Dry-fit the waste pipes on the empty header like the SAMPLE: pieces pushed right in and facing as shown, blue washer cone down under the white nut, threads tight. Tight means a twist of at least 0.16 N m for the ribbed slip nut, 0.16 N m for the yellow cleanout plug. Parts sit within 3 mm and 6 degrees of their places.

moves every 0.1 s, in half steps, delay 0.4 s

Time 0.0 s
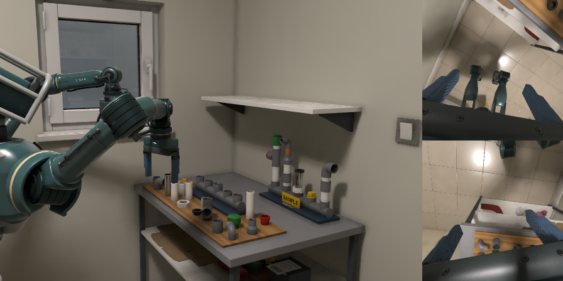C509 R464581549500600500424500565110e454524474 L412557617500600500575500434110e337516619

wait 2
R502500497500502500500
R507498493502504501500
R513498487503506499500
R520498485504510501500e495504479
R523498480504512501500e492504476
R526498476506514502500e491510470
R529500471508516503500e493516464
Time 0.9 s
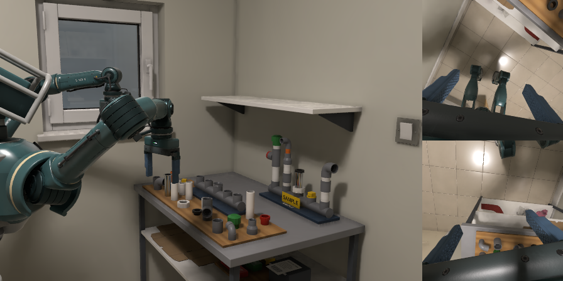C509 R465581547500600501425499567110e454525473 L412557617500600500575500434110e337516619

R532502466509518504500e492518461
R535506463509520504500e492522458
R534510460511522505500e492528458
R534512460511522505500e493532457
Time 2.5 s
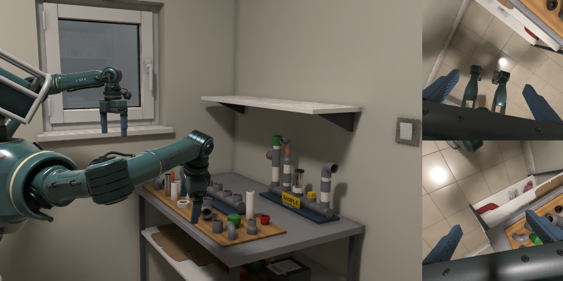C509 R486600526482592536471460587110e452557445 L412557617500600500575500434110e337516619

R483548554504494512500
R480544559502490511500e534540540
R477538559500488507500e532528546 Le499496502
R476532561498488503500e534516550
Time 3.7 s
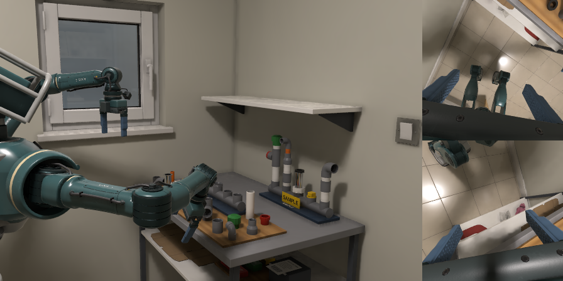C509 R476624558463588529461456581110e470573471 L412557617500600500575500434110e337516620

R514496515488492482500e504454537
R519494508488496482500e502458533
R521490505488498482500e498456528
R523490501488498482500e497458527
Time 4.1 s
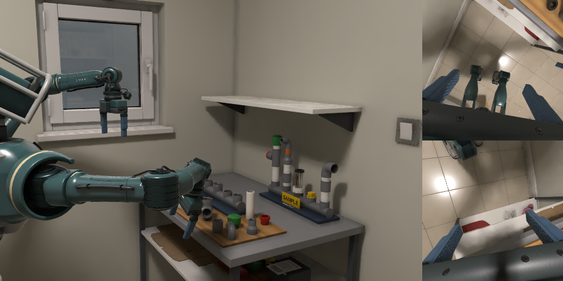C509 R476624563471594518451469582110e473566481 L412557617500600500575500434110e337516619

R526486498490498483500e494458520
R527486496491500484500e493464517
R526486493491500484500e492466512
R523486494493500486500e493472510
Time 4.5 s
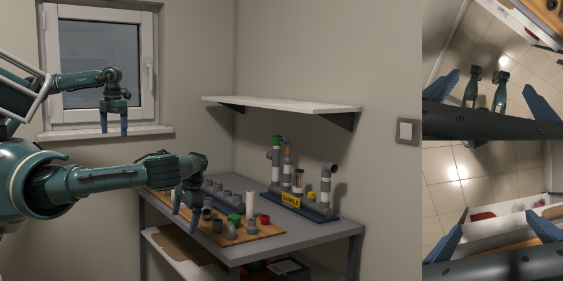C509 R480623564482598510446482582110e473559485 L412557617500600500576500434110e337516619

R519486493493500488500e494478508
R516490494496502492500e494480508
R512492496497502493500
R507494497498500496500
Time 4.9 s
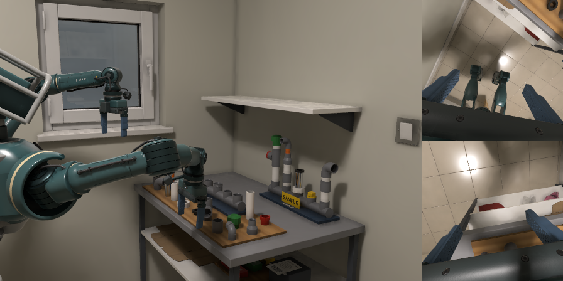C509 R486619563495600503444495583110e472549490 L412557617500600500575500434110e337516619

hold
hold
hold
R500496500 L500496500
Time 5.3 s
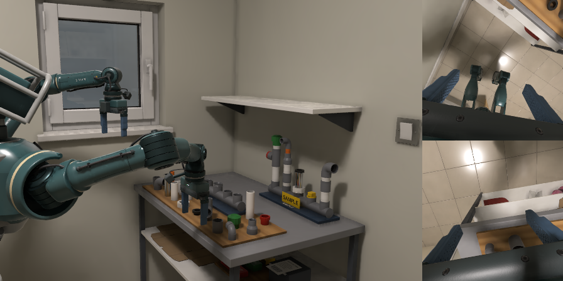C509 R489618562500600500445500583110e471546491 L412557617500600500575500434110e337516619

R500484500e499482502 L500484500e500484500
R500468500e499464502 L500468500e500466500
R500454500e500454500 L500454500e500456500
R500448500e498454499 L500448500e502454497
R502448501e498454499 L500448500e502456497
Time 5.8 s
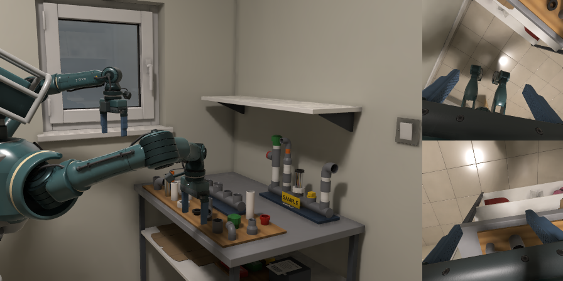C509 R489616562499600500445500583110e471545491 L412555617500600500576500434110e337515619

R500454500e500456500 L498456499e500458500
R500458500e500458500 L500458500e500458500
R500458500e500458500 L500458500e500458500
R500458500e500458500 L500458500e500458500
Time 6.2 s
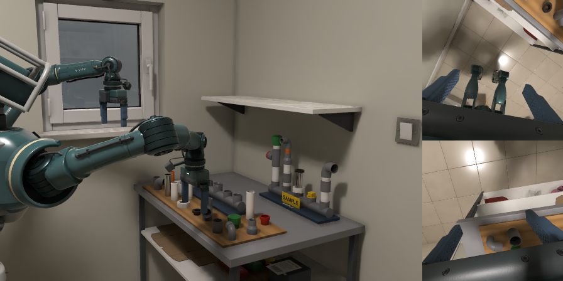C509 R489606562500600500445500583110e470535491 L412545617500600500576500434110e338506619

R500460500e500458500 L500460500e500458500
R500462500e500460500 L500462500e500458500
R500470500e502462501 L500468500e498460503
R500482500e502472501 L500482500e498472503
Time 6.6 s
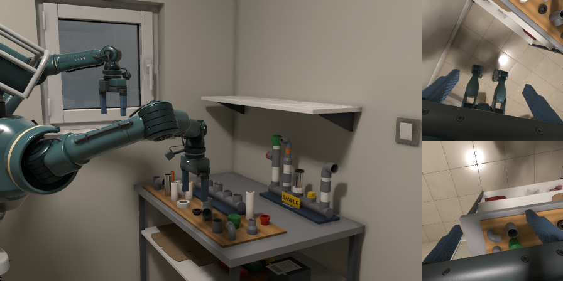C509 R489597562500600500445500583110e470528491 L412537617500600500575500434110e338499619

Re500488500
hold
hold
hold
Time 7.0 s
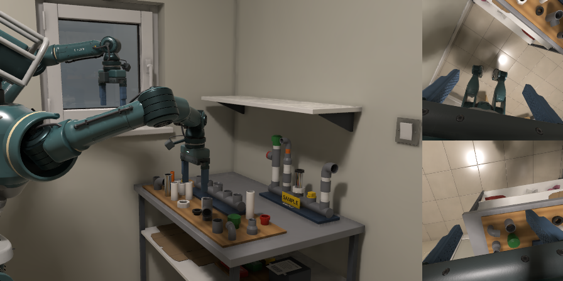C509 R489590562500600500445500583110e470518491 L411529617500600500575500434110e337489619

L500498500
B503501500
B510502499
B521505497
B531507496
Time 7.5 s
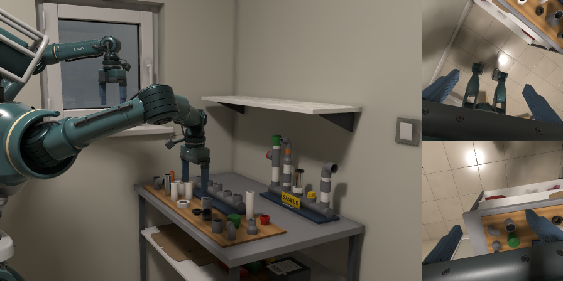C509 R489590562500600500445500583110e470518491 L412529617500600500575500434110e337489619

B541509495
B549511495
B556513494
B561514493
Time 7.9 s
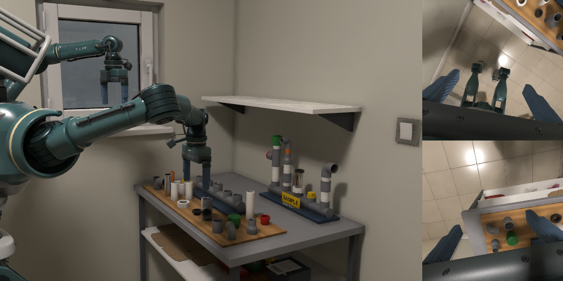C509 R492590567500600500445500584110e474518497 L415529621500600500575500434110e342489626

B565514492
B567515492
B568515492
B566515493
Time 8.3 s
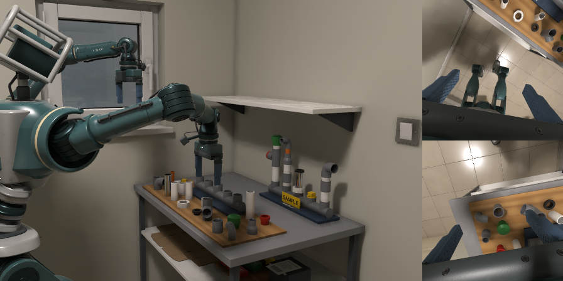C509 R503590584500600500446500584110e484518516 L427529640500600500574500433110e354489647

B563514493
B559513493
B553512494
B545510495
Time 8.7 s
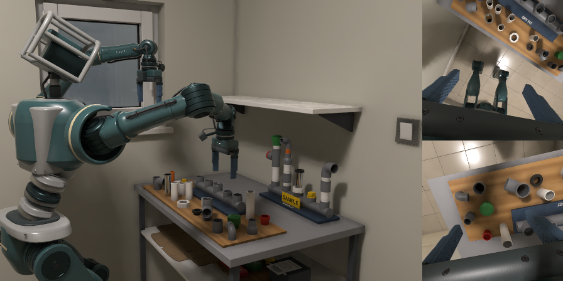C509 R516590603500600500448500586110e494518533 L441529661500600500573500431110e367489666

B536508496
B526506497
B516504498
hold
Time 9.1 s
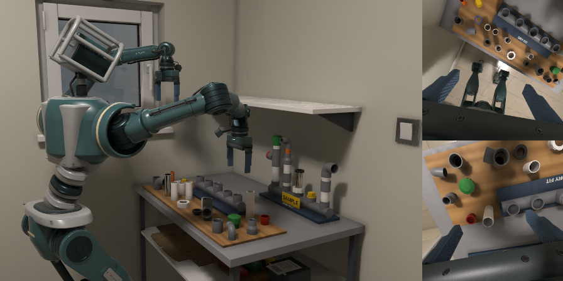C509 R531590625499600500450500587110e509518556 L458529684500600500571500430110e385489693

hold
R500502496 B500500500
R504516486e504518486
R510536474500500500460e508538474
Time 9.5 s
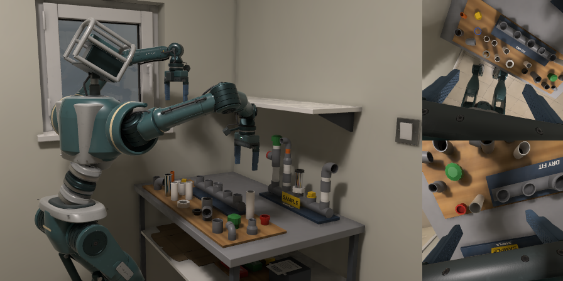C509 R537590632499600500451500587110e513518563 L464529693500600500571500429110e390489700

R515554458500500500460e509556461
R516564452500500500460e506564457
R514560460500502500460e502554464
R510548474501502498460e501540478
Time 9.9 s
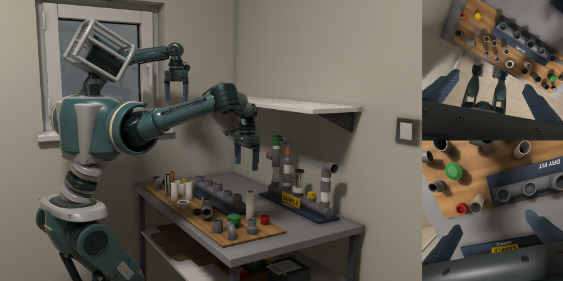C509 R537592630500600500451500587109e514522560 L463529692500600500571500429110e390489700

R505526487501500498500e500520488
Re500510496
hold
hold
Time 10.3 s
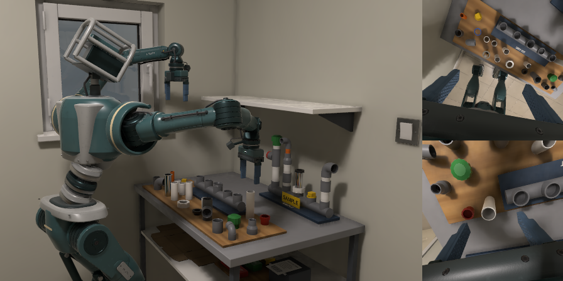C509 R540603622499600500451500587078e515532553 L464529692500600500571500429110e390489700

R499514502
R498530503
R499542502
R499546502
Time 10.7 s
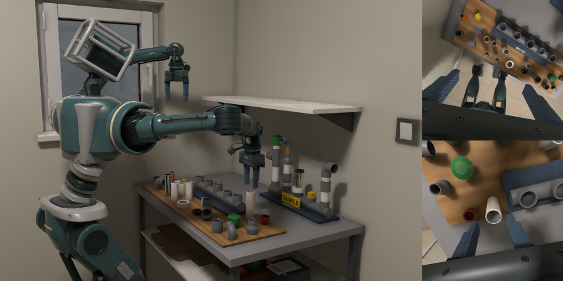C509 R541607621500600500451500587047e515535552 L463529692500600500571500429110e390489700

R500542500
R502534501
R502520501
hold
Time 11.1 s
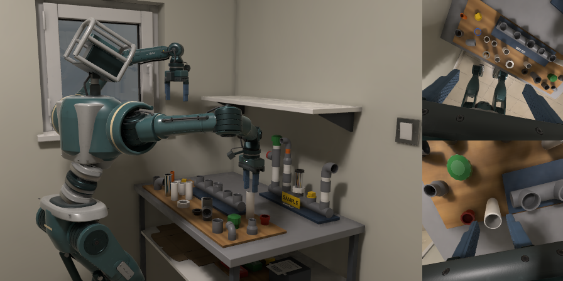C509 R540613621500600500451500587047e515537553 L463529692500600500571500429110e390489700

hold
R498498499500500500460
R500498500500500500460
R500500500500500500460
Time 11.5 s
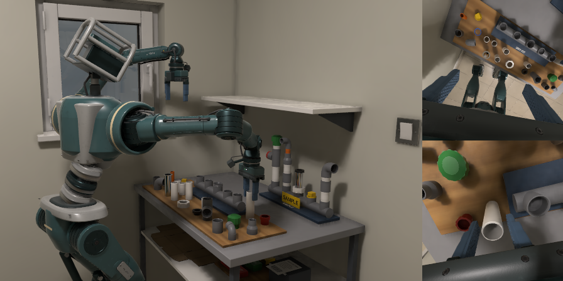C509 R540619621500600500451500587047e516538555 L463529692500600500571500429110e390489700

R500500500500500500464
hold
hold
hold
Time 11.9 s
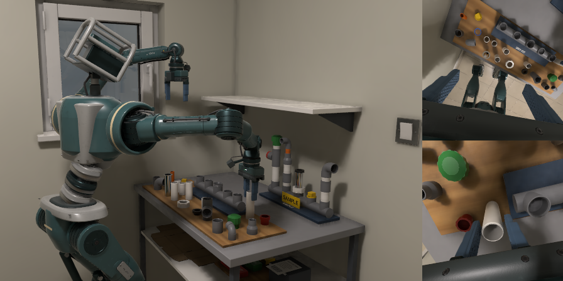C509 R540619621500600500451500587032e516538555 L463529692500600500571500429110e390489700

hold
R499470502
R498436503
R492404514e495466497
R484390528e497460510
R471392550e501458531
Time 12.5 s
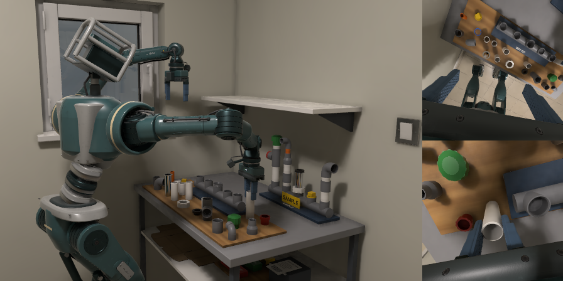C509 R540619621500600500451500587031e516538554 L463529692500600500571500429110e390489700

R459410571e504458553
R447442592e506460577
R439474606
R434496612
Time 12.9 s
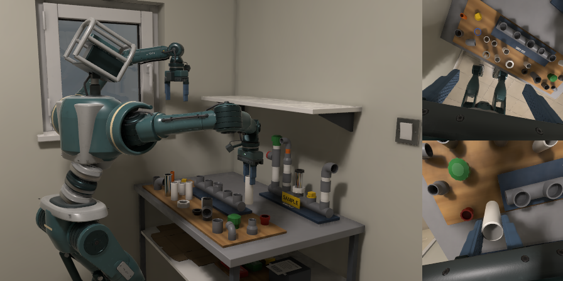C509 R538598626500600501451500587031e515530555 L463529692500600500571500429110e390489700

R434504614
R434506614e488488613
R435506613
R435506613500500500500
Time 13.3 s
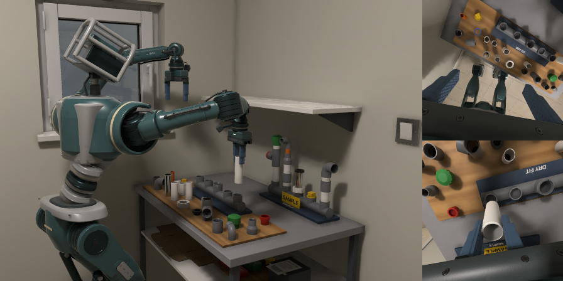C509 R526588645500600500451500587031e516524574 L463529692500600500571500429110e390489700

R435506613
R435506613
R435506613e444512609
R435508613e431514608
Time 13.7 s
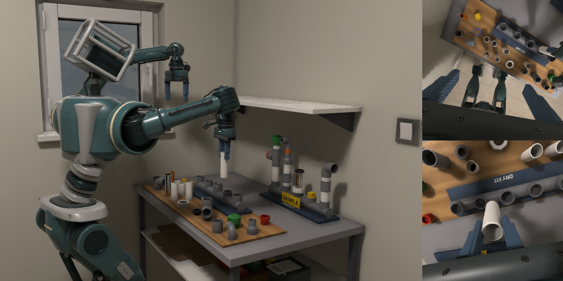C509 R512589669500600500451500587031e512523598 L463529692500600500571500429110e390489700

R439510606
R451518585
R468520560
R487514531
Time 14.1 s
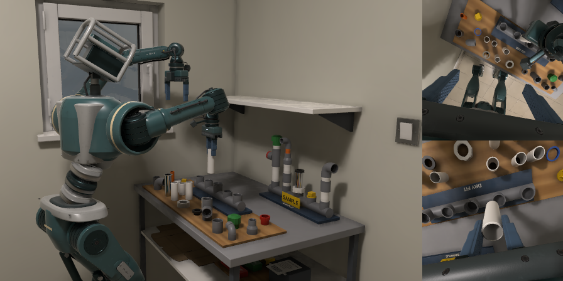C509 R498591693500600499451501587031e500525622 L463529692500600500571500429110e390489700

hold
hold
hold
hold
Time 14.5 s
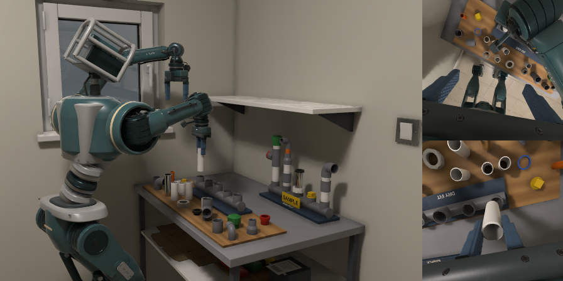C509 R488594709500600499451500587031e489531635 L463529692500600500571500429110e390489700

hold
R500510500
R500522500
R500530500
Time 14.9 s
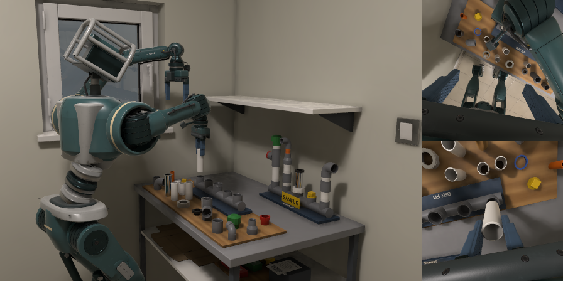C509 R489594710500600500451500587031e489531635 L463529692500600500571500429110e390489700

R500532500
R499532502
R500532500
R500528500
R500520500
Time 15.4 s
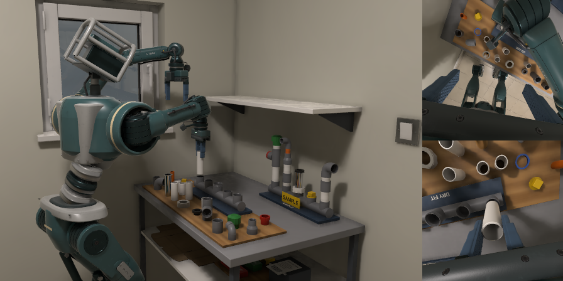C509 R489599710500600500451500587031e489534635 L463529692500600500571500429110e390489700

R500510500
hold
hold
R500500500
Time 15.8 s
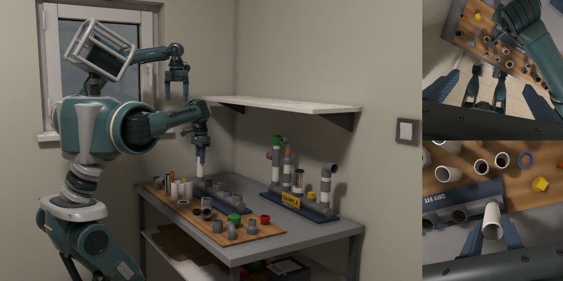C509 R489605710500600500451500587031e489537636 L464529692500600500571500429110e390489700

hold
hold
hold
R500502500500500500512
hold
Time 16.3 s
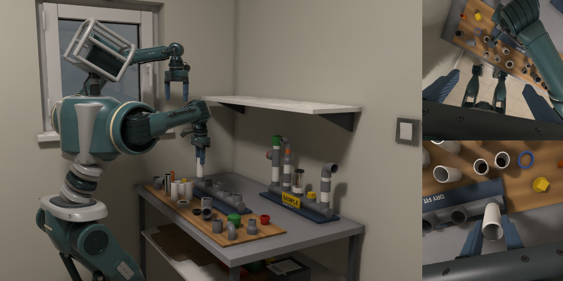C509 R489605710500600500451500587031e489537636 L463529692500600500571500429110e390489700

hold
hold
R500498500
R500480500
R501458498
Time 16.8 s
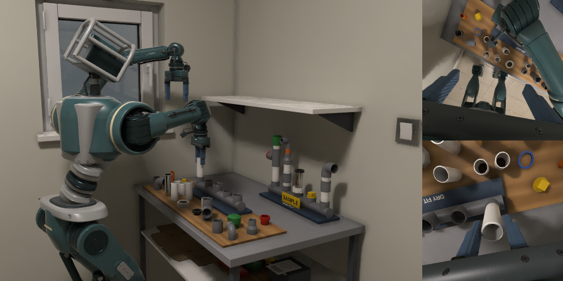C509 R489606710500600500451500587043e489537636 L463529692500600500571500429110e390489700

R502426492
R501404482500502500511
R506420450500508500500
R509460413500512500500
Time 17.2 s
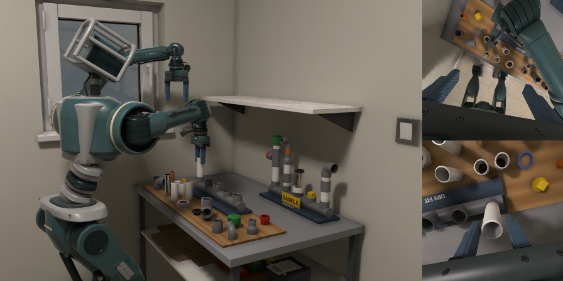C509 R489601710500600500451500587043e489535635 L463529692500600500571500429110e390489700

R513498390499516502500
R514522383499520502500e565478399
R512534382499522502500e555486400 L502518501500494500500
R512538382499524502500e546490400 L502542504500484500500
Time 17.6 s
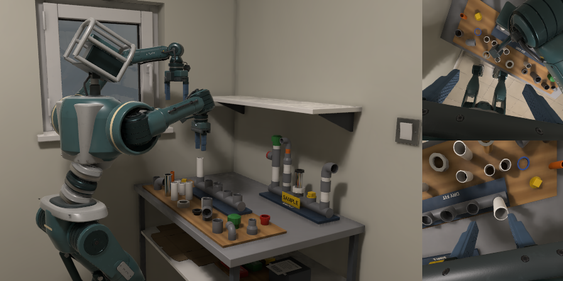C509 R490586700501600500455500590054e497524625 L463529692500600500571499429110e390489700

R511538384499524502500 L506568506500468500500
R511538384499524502500 L508586507500454500500
R513538385497524501500 L508596507500444500500e506512510
R513538385497524501500 L509594505500438500500e510508503
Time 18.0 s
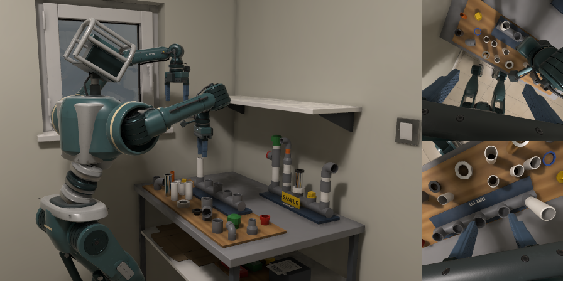C509 R493592675500600501470499595054e509520603 L464533693500600500574500433110e389489701

R513538385500522500500 L509588505500436500500e513508501
R511538384500520500500 L509586505500434500500e516510500
R510540386497518501500e501546385 L506586506501432498500e520516502
R511542389497516501500e492562382 L506584506501430498460e519524511
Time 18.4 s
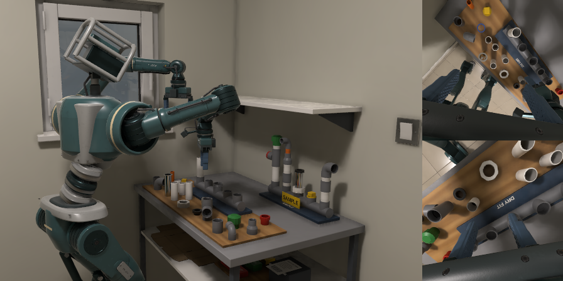C509 R495600651500600500487500599054e515522582 L466552694500600500594500466110e391492703

R509542408498512499500e486556400 L506584506500430500460e522536522
R507538435498506499500e485542429 L508584507500432500460e524542523
R505526464e490526462 L506586506500432500460e523544520
L506586506501432498460e522548522
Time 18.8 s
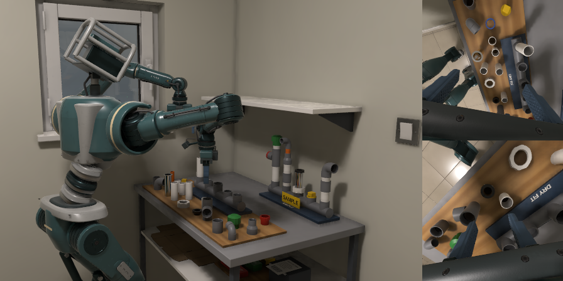C509 R498608627500600501500499600054e515531557 L467571695500600500599500515107e395496704

L504588505501432498467e523550520
L502590504500436500500e523554520
R500500500 L503594502500440500500e523562520
L503598502501444498500e524568518
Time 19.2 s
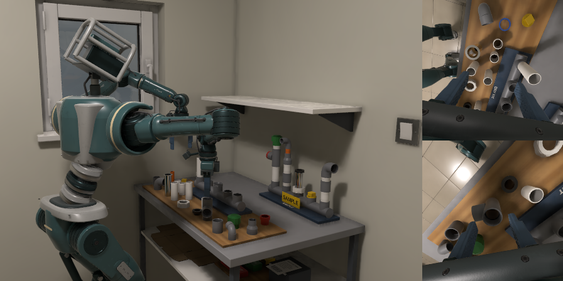C509 R499613618500600500503500600054e513537547 L469589696500600500579500561071e400505709

L502592501503456499500e518568517
L500576500500472500500
L500548500500486500500
L500520500
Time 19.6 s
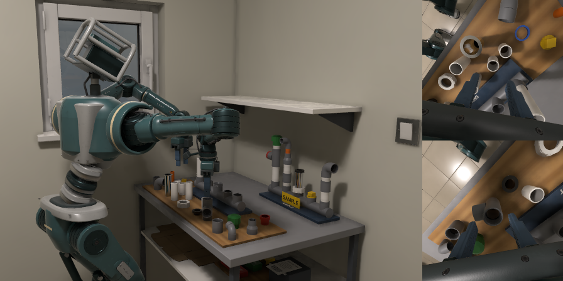C509 R499613618500600500503500600054e513537547 L469609697500600500545500589047e405518713

hold
hold
L499514502e499518506
L499530502e498534511
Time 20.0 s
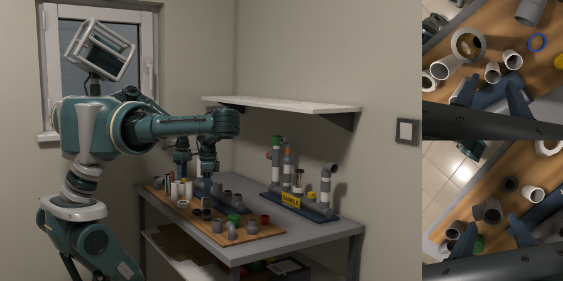C509 R499613618500600500503500600054e513537547 L469620697500600500532500595047e407526714

L499542502e502538508
L500544500
L501540498
L500532500
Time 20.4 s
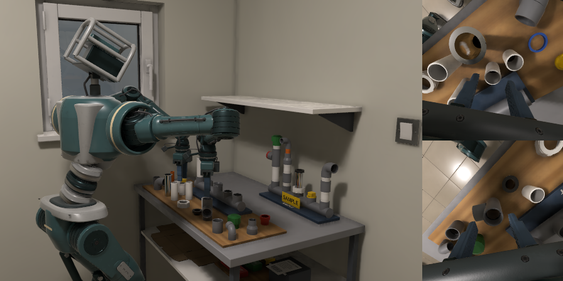C509 R499613618500600500503500600054e513537547 L469623697500600500532500595047e407529715

L500518500
L500506500
hold
L500498500500500500460
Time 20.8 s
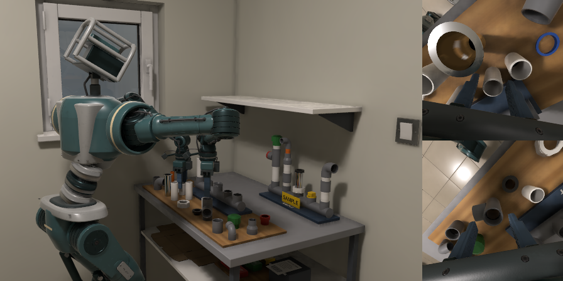C509 R499613618500600500503500600054e513537547 L469631697500600500532500595047e409534715

L500500500500500500460
L500500500500500500460
L500500500500500500465
hold
hold
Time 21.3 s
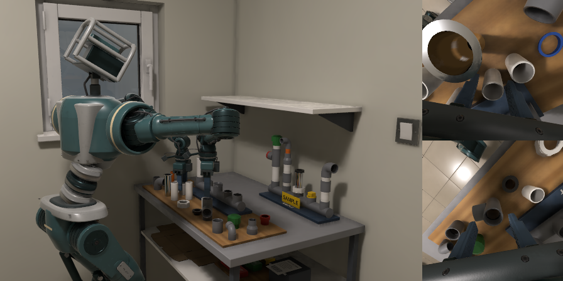C509 R499613618500600500503500600054e513537547 L469632697500600500532500595040e409536715

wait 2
L500478500
L500452500
L502422497500502500500
L507406488500506500500
